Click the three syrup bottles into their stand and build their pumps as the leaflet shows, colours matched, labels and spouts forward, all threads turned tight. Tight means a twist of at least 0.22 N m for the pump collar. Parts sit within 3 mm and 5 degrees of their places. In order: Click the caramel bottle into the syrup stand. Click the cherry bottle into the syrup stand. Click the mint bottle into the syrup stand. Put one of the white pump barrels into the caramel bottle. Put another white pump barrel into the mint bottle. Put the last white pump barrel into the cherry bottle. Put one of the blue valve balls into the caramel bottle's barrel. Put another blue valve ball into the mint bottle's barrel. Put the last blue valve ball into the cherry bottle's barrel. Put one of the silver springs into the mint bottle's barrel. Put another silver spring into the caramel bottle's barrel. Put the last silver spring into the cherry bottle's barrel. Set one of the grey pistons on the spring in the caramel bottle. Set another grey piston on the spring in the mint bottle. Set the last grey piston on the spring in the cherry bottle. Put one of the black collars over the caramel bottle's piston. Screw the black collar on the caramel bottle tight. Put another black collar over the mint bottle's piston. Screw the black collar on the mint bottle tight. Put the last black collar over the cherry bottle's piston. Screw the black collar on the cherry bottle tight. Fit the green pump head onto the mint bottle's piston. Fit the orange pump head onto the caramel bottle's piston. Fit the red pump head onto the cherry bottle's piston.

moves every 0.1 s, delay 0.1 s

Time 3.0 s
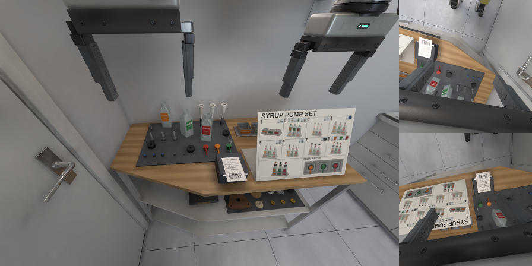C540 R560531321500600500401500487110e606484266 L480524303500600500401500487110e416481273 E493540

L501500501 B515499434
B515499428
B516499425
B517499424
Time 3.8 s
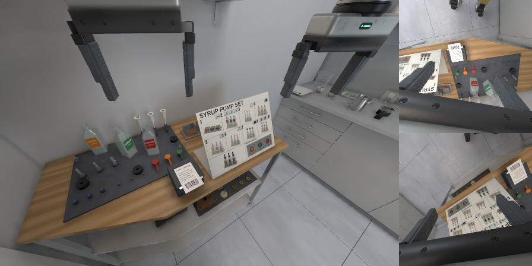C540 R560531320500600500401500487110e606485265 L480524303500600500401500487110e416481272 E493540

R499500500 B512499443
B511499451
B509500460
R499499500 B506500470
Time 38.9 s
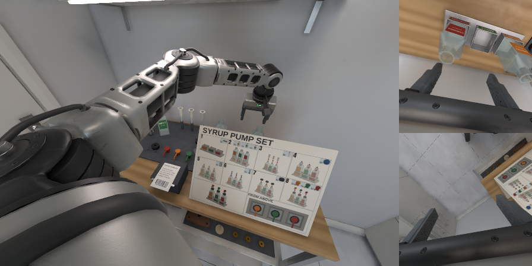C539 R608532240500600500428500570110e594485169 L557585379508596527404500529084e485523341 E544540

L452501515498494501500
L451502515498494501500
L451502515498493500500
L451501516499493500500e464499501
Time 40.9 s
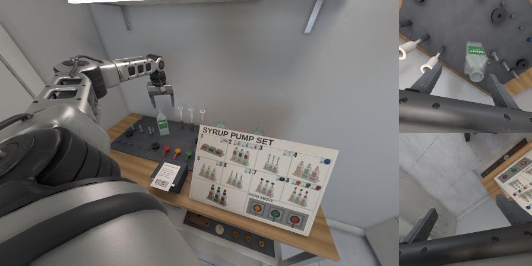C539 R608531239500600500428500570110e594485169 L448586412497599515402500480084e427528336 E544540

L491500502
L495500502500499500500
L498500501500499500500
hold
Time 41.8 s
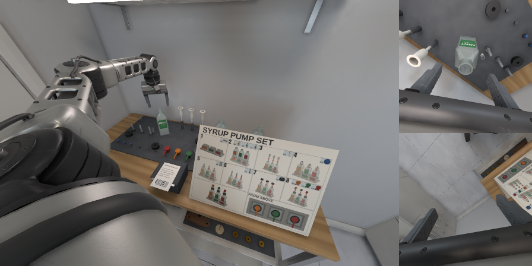C539 R608531239500600500428500570110e594485169 L444586414497599514402500478084e426528336 E544540

L499524502500495500500
L499532503500493500500
L498533504500494500500e510507505
L499530504500497500500e512507505
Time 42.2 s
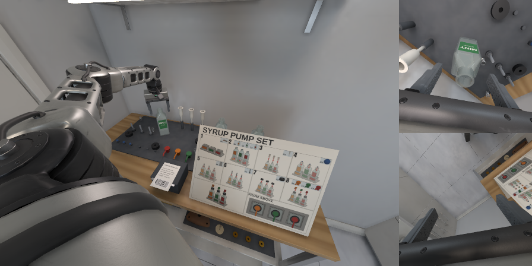C539 R608532240500600500428500570110e594485169 L443600415495599514405500469084e431532338 E544540

L499526503e511508504
L499522503500499500500
L499515502
L499509501
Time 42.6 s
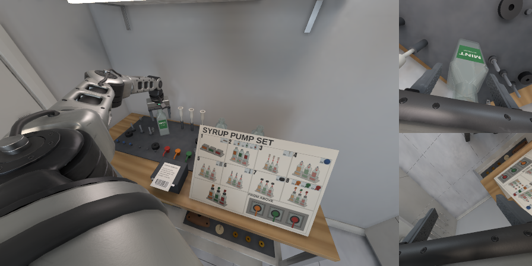C539 R608532239500600500428500570110e594485169 L443610416495599514405500467084e435535340 E544540

L500504501
hold
L500500500
L500500500501500500468
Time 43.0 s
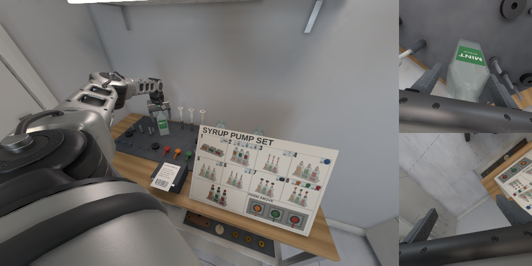C539 R608532239500600500428500570110e594485169 L443611416495599514405500467084e436536340 E544540

hold
hold
hold
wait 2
L501491499499500500490
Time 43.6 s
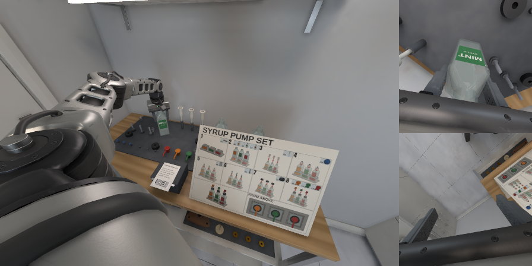C539 R608532239500600500428500570110e594485169 L443611416495599515405500467059e435536340 E544540

L503481499499501500500
L510470497500502500500
L517464494501503500500
L527465491501505500500
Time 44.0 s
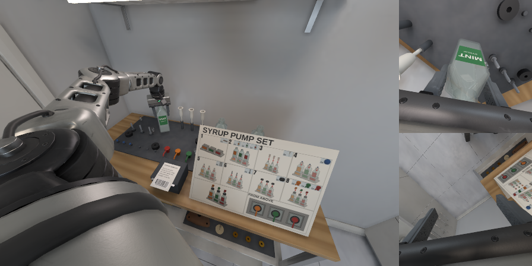C539 R608531239500600500428500570110e594485169 L446601415495599514405500469059e433533339 E544540

L536469488500507500500
L542473486499508500500
L544475485499508500500e506487501
L545475485500508500500
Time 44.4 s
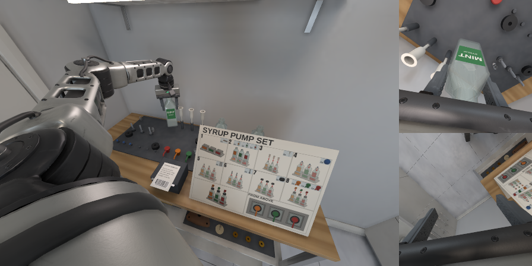C539 R608532239500600500428500570110e594485169 L465587409497599515402499482059e431526338 E544540

L545475485500508499500
L545476485500508499500
L545476485500509500500
L545475485500509500500
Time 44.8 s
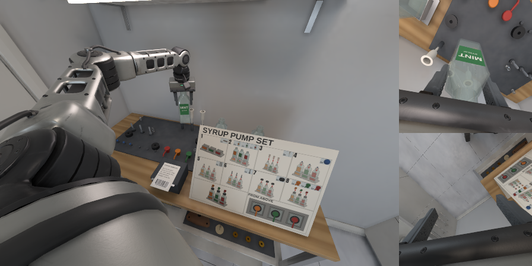C539 R608532239500600500428500570110e594485169 L485577403499599515400500494059e437522340 E544540

L545475485500508500500
L545476485500508500500e525487504
L545478485500509500500e528484503
L546481485500509500500
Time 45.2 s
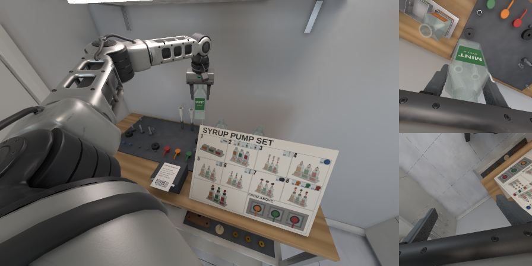C539 R608532239500600500428500570110e594485169 L505566396501599515400500508059e449516342 E544540

L547485484500509500500
L548489484500509499500
L548495484500509499500
L546503485500508500500
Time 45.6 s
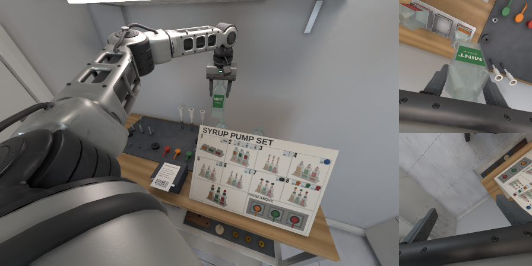C539 R608532239500600500428500570110e594485169 L526562389503599515402500521059e464514343 E544540

L542510486500508500500
L535520488500507500500e528505498
L528529491500505500500e522509498
L521539493500504499500e514516500
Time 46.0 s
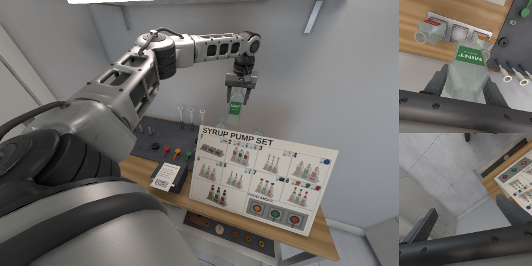C539 R608532240500600500428500570110e594485169 L541569384504599514405500531059e474515342 E544540

L515545495500503499500e510520501
L510546497501502500500e509521501
L507542498e508519500
L503530498500501500500e506512500
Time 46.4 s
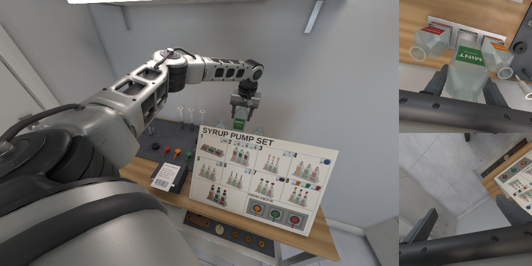C539 R608532239500600500428500570110e594485169 L548591382505599515406500534059e481526342 E544540

L501516499e503508500
L501507499e501505500
L501504499e502503500
L501501500e502501500
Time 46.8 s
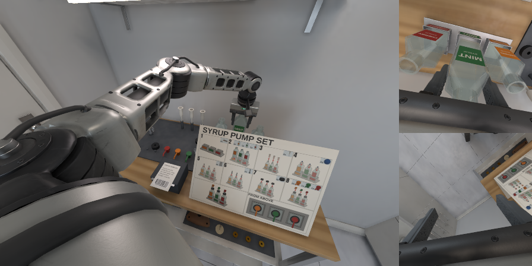C539 R608531239500600500428500570110e594485169 L548596382505599514406500535059e482528342 E544540

hold
hold
hold
L499502499
L500506499
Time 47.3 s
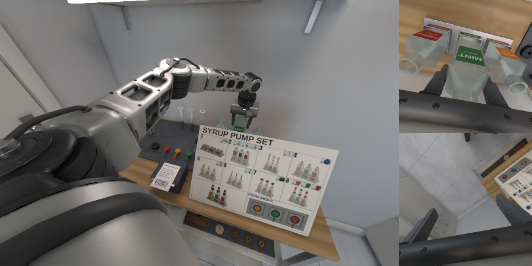C539 R608532239500600500428500570110e594485169 L548597382505599514406500535059e482529342 E544540

L500513500
L501518500
L500521500
L500522500
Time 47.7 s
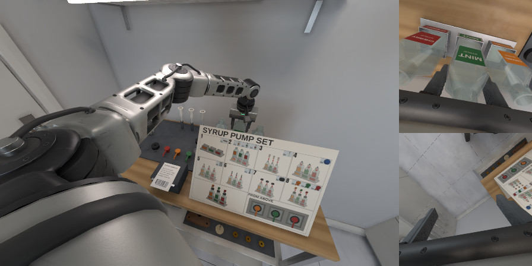C539 R608532239500600500428500570110e594485169 L548604382505599514406500535059e483533342 E544540

L500519500
L500515499
L500513499
L499515499
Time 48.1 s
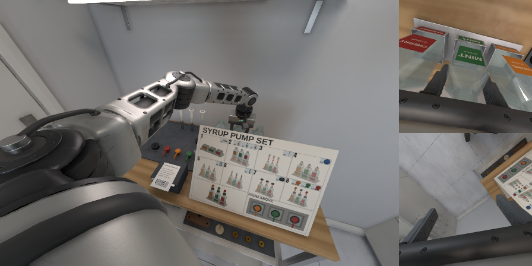C539 R608532240500600500428500570110e594485170 L549610382506599515406500535059e485536342 E544540

L499518499
L499519499
hold
L499514498499500502500
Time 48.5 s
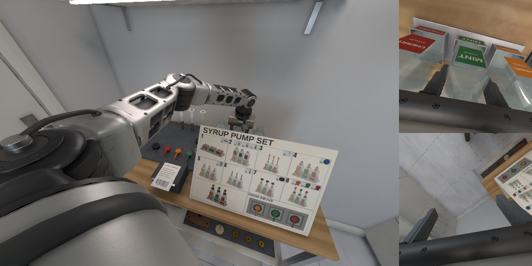C539 R608532240500600500428500570110e594485170 L549611383507599515406501535060e485537342 E544540

L500510498e505501499
L500506498
L500501498
L500497498
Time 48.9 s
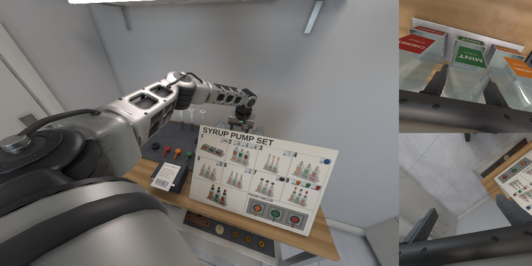C539 R608532239500600500428500570110e594485169 L549611382506599515406501535059e485536341 E544540

hold
hold
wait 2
L500499499500500500500
hold
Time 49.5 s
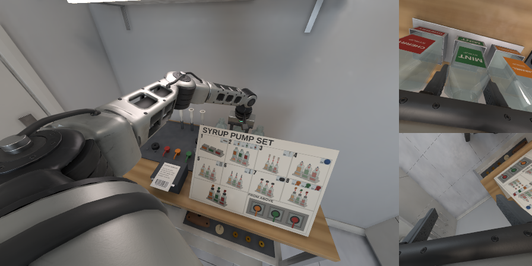C540 R608531239500600500428500570110e594485169 L548611382506599514406500535059e484536341 E544540

hold
hold
L500499500
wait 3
L500500500500500500513
hold
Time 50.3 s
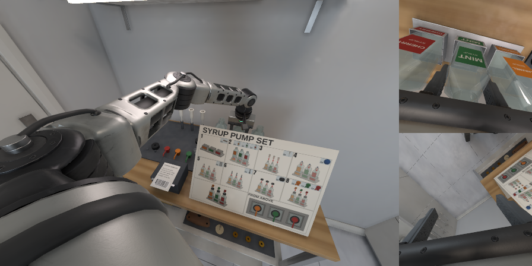C539 R608532239500600500428500570110e594485169 L548611382506599514406501535071e485536341 E544540

hold
hold
L500498500
L500490499
L500478499
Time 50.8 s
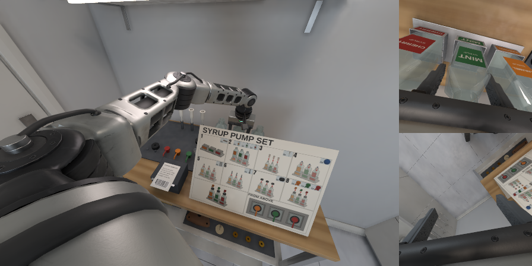C539 R608532239500600500428500570110e594485169 L548610382506599514406500535072e484535341 E544540

L500465499500500501500
L499456500
L496455503500500500500
L491459507501500499472e489479502
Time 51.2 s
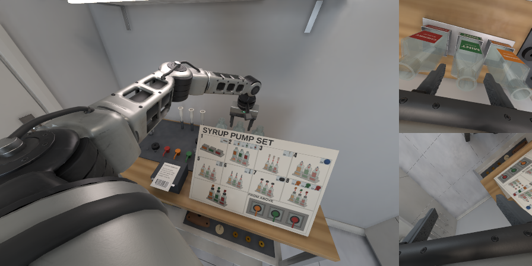C539 R608532239500600500428500570110e594485169 L548596382505599514406500535072e482529342 E544540

L485468512503500499500e483482502
L478478517504500499500e478488503
L470490523505500498500e471494504
L464499528506500498500
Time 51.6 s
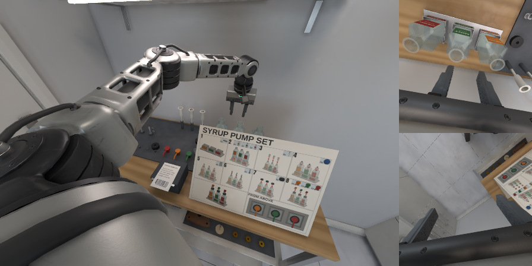C539 R608532240500600500428500570110e594485169 L540581388507598519406500535044e471521344 E544540

L461506530507500498500
L461508531507500497500
L461510530507500497500
L461510530507500497500
